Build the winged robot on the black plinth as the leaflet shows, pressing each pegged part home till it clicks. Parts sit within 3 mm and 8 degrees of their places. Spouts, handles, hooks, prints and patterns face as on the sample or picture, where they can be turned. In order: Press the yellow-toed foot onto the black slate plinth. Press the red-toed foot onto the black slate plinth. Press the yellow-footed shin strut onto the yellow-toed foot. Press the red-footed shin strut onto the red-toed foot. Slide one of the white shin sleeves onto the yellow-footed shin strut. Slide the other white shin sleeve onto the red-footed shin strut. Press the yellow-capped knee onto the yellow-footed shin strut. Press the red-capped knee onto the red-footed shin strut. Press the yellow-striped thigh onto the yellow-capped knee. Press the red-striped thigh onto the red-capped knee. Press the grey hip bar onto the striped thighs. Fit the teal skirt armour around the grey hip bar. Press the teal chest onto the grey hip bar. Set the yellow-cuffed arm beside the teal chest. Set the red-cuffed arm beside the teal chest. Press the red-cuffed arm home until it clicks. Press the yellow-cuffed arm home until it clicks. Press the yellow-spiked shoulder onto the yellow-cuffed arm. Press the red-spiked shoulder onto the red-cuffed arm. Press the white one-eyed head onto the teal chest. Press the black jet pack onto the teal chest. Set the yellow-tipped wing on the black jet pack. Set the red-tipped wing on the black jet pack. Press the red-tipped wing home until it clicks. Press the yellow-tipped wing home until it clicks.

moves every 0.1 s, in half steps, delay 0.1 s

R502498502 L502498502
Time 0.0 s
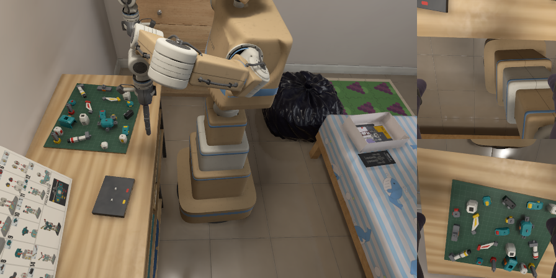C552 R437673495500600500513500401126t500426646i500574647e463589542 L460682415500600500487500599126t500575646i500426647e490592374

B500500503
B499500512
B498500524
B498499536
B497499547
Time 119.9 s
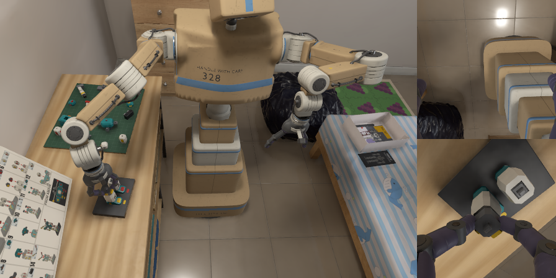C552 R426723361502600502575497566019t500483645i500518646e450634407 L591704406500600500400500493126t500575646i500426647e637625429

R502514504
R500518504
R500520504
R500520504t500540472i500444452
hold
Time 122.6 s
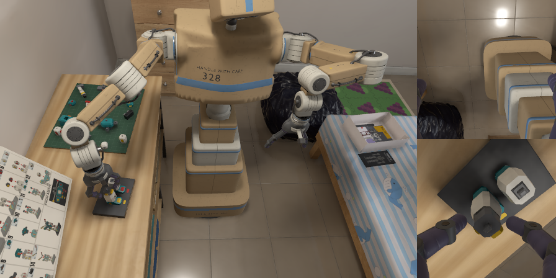C552 R426724361502600502575497566041t500471646i500529647e450634407 L591704406500600500400500493126t500575646i500426647e637625429

R484460568500490500500t500507499i500489498
R474482595500486500500t500501500i500499500
R467496607500484500500t500510497i500486496
R465502609500482500500t500498501i500503501
R465508609500480500500t500498501
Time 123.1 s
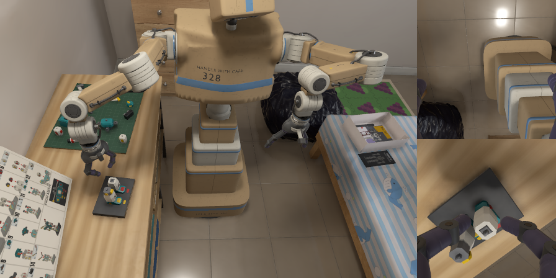C552 R420718381502600501567498574026t500477645i500520645e460626408 L591704406500600500400500493126t500575646i500426647e637625429

R467508607500480500500
R465508609502480502500
R465508609502478502500e472496502
R467508607502476500500e458488506
R469508609500476500500
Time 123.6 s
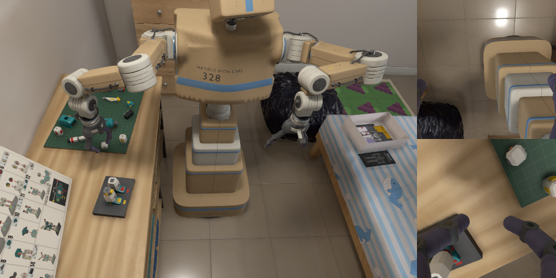C552 R411720409501600500552499585036t500473646i500526647e459627408 L591704406500600500400500493126t500575646i500426647e637625429

R469508609500476500500
R471508607502476500500
R475508610502474502500
R481506612500474502500
R488506613500474500500
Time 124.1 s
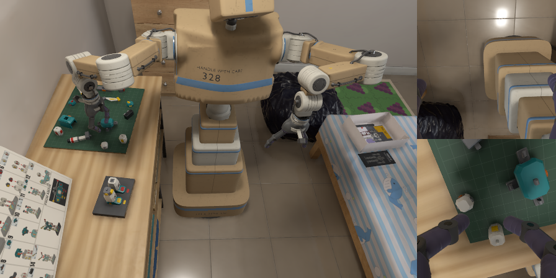C552 R403723438501600500533499595036t500473646i500526647e443629410 L591704406500600500400500493126t500575646i500426647e637625429

R492506613500474500500
R497508611500476500500e411506542
R499508610500476502500e408506556
R502506614500476502500
R500506612502476500500e411502584
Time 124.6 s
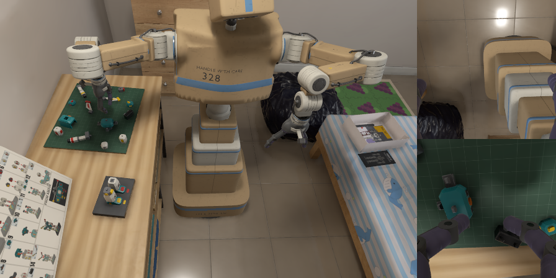C552 R402725467500600500511500599036t500473646i500526647e418631421 L591704406500600500400500493126t500575646i500426647e637626429

R502506612502478500500e418498595
R502508614500478500500
R502508614500480502500e433524606
R501506610500480502500e447524603
R503510610500482502500e457528606
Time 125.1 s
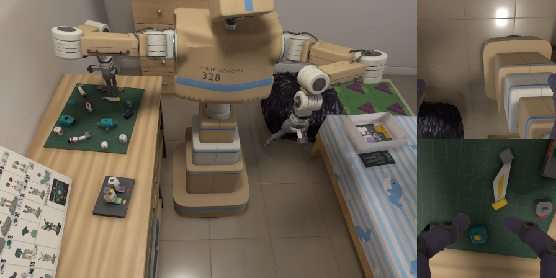C552 R402728497500600500492500600036t500473646i500526647e395634448 L591704406500600500400500493126t500575646i500426647e637626429

R503514602500484500500e468536595
R503524580502490500500e480540570
R502528552502494502500
R502520526
hold
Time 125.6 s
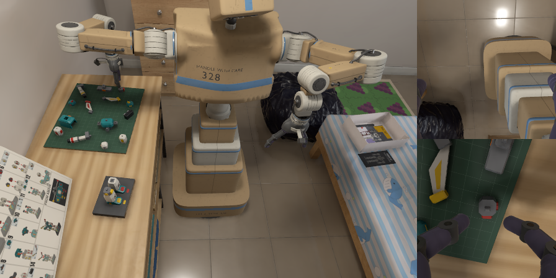C552 R402734517500600500482500598036t500473646i500526647e388644471 L591704406500600500400500493126t500575646i500426647e637625429

R500498502500500500500
hold
hold
R502524502
R502548502
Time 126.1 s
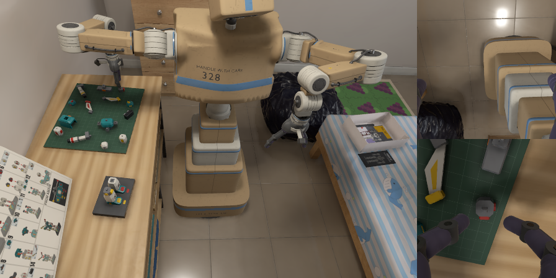C552 R402735517500600500481500598036t500473646i500526647e388645472 L591704406500600500400500493126t500575646i500426647e637625429

R502550502
R500538502
R500520500
hold
R502498502
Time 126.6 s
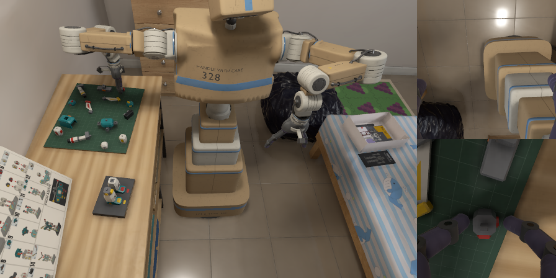C552 R402745517500600500482500598036t500473646i500526647e387648474 L591704406500600500400500493126t500575646i500426647e637625429

Rt500506500i500494500
Rt500512500i500488500
Rt500512500i500488500
Rt500505500
Rt500516492i500475488
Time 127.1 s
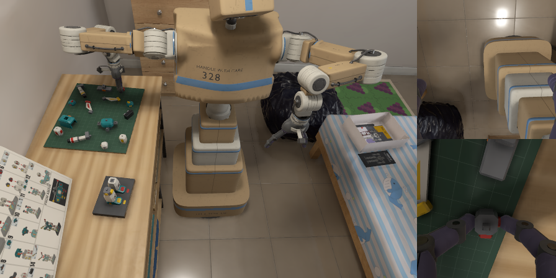C552 R402745517500600500482500598023t500481647i500521648e387648474 L591704406500600500400500493126t500575646i500426647e637625429

Rt500531481i500454469
Rt500541469i500444450
Rt500541471i500446453
Rt500541471i500444452
hold
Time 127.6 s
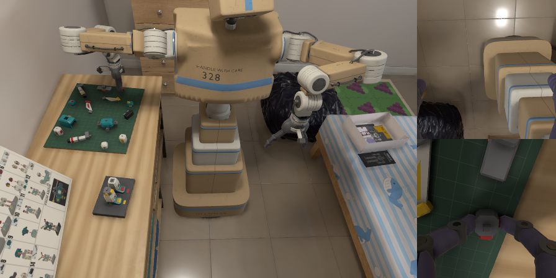C552 R402745517500600500482500598019t500483645i500519646e387648474 L591704406500600500400500493126t500575646i500426647e637625429

Rt500540472
R502492502
R502472496
R501450484
R502446452
R503454421500504500500
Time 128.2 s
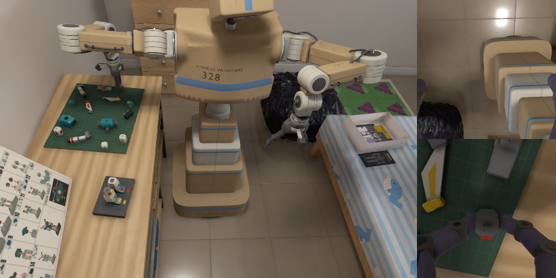C552 R402738514500600500482500598019t500484645i500519646e388645472 L591704406500600500400500493126t500575646i500426647e637625429

R504468403
R501476400500504500500
R501480396500506500500
R503480393500506498500
R503482395500506498500
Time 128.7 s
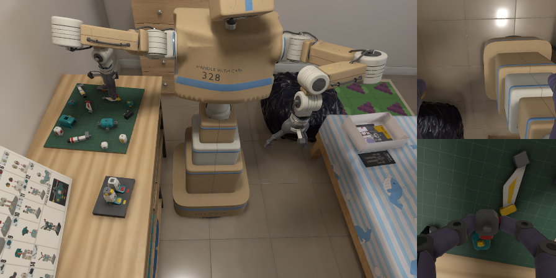C552 R402731488499600501486499599019t500484645i500519646e397626451 L591704406500600500400500493126t500575646i500426647e637625429

R503482393500506500500e578454423
R503482397498506500500e580462429
R503480395498506498500e585470433
R503480397500506498500e587478438
R507482397500506500500e588482446
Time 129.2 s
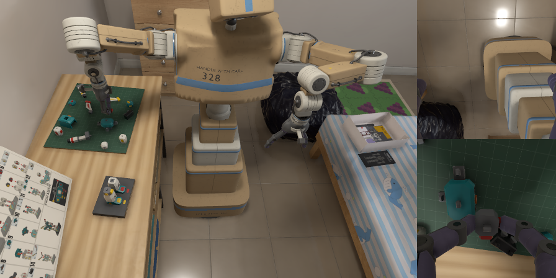C552 R402727459500600501491499600019t500484645i500519646e417615430 L591704406500600500400500493126t500575646i500426647e637626429

R513482397498506500500e586484454
R519480396498508500500e583486465
R523480398500508500500e580488473
R530482401500506500500e575490480
R534482403498506500500e569496484
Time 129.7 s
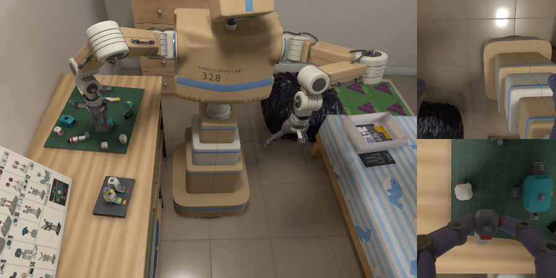C552 R407723432500600502497498600019t500484645i500519646e439611419 L591704406500600500400500493126t500575646i500426647e637625429

R536482401498506500500e561494491
R538482400500506500500
R538480400500506500500
R536482403498506500500
R536482401498506500500
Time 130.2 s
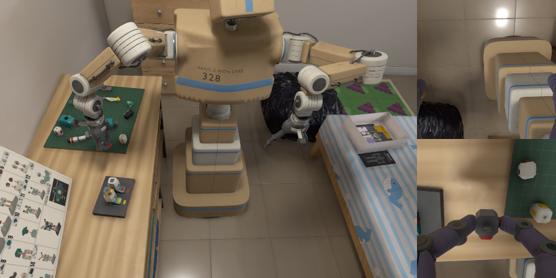C552 R416719405500600503502497600019t500484645i500519646e455610416 L591704406500600500400500493126t500575646i500426647e637626429

R538482402498506498500e523520486
R536484405498506498500e522534478
R534490409500504500500e514544475
R531498415500504500500e502548476
R521514442e496548478
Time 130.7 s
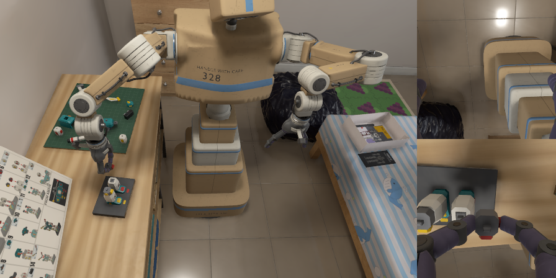C552 R425716379500600503506497600019t500484645i500519646e461616412 L591704406500600500400500493126t500575646i500426647e637625429

R510526473e493536485
R503520492
hold
R500498502
hold
hold
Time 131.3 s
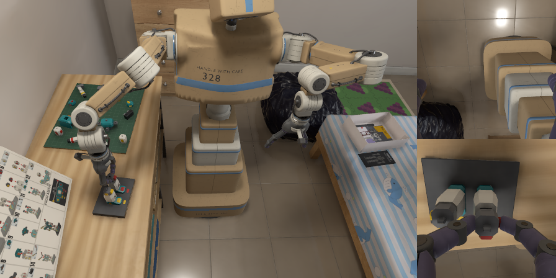C552 R428720373500600502508498600019t500484645i500519646e461623409 L591704406500600500400500493126t500575646i500426647e637625429

hold
R500504502
R500508502
R500512502e503522492
R502510504t500540473i500444451e505524492
hold
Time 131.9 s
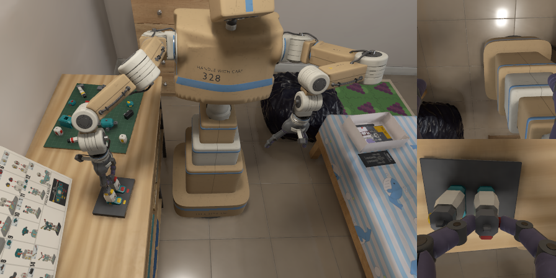C552 R427723373500600502507498600019t500484645i500519646e461625409 L591704406500600500400500493126t500575646i500426647e637625429

R500500504
hold
hold
R500502502
R500506502
R500508502
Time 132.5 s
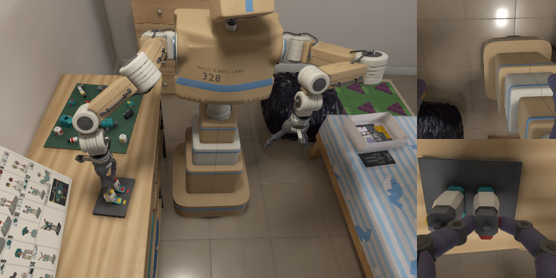C552 R428724373500600502507498600019t500484645i500519646e461627408 L591704406500600500400500493126t500575646i500426647e637625429

R500512502
R500516502
R500520504
Rt500540472i500444452
hold
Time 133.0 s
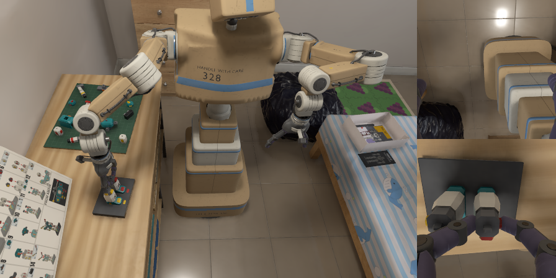C552 R428724373500600502508498600019t500484644i500520646e461628408 L591704407500600500400500493126t500575646i500426647e637626429

hold
hold
R500510504
R500506504
R500502504
R500496504t500531482i500452469
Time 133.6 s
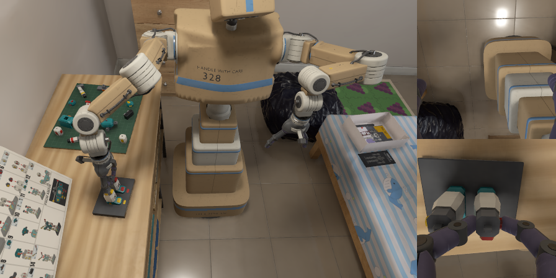C552 R428724372500600502508498600019t500485644i500520646e461628408 L591704406500600500400500493126t500575646i500426647e637626429

Rt500512495i500480493
Rt500499500i500501500
Rt500497500i500503500
R500498504t500496500i500504500
Rt500494500i500504500
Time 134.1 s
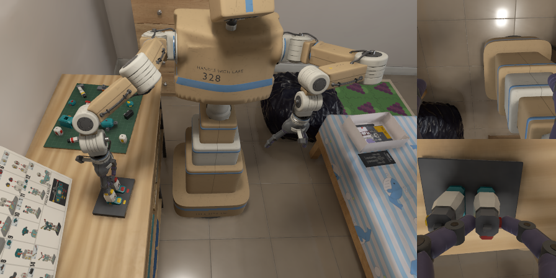C552 R428724373500600502508498600025t500481645i500523646e461628408 L591704406500600500400500493126t500575646i500426647e637625429

Rt500493501
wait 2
Rt500496501
hold
Rt500495502
hold
R500492502t500494502
R500468504
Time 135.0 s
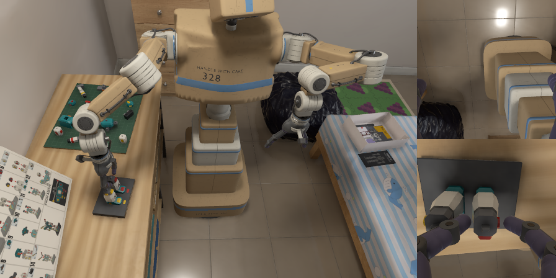C552 R428724373500600502508498600034t500475646i500526646e461627408 L591704406500600500400500493126t500575646i500426647e637626429

R499442512
R498440542t500498500
R494458575t500502499
R494486593500500500500t500503499
R492508597t500503499
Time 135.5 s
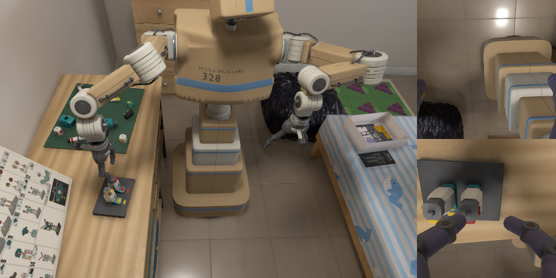C552 R427714381500600502508498600039t500470647i500526646e466619411 L591704406500600500400500493126t500575646i500426647e637625429

R492520597500500500500e516502501
R492526597e508504499
R490526595
R490526595500500500500
R492526597
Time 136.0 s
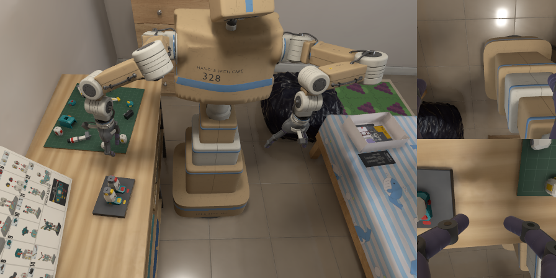C552 R425719406500600501508499600036t500473646i500526646e470619412 L591704406500600500400500493126t500575646i500426647e637626429

R492526597
R492526589
R493530583
R495534561500498500500
R497534538
